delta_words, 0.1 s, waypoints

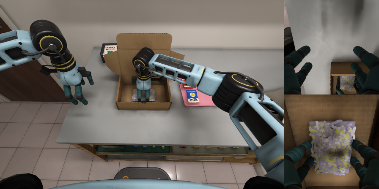R 8 522 372, 0 100 0, -1 0 -100, 71, tips 19 -43 131, 19 45 131, -19 45 131, -19 -43 131. L -228 392 290, 1 100 0, 1 0 100, 78, tips 19 48 131, 19 -47 131, -19 -47 131, -19 47 131. Base. Head 1 55. Camera 1342, 0 82 58, 100 0 0

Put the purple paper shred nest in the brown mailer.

R down 1 tipaway 0 close 4t499500500i500501500m500501500r500500499 L right 0 tipaway 0 open 1t500500500i500500500m500500500r500500500 B500500500 E497499
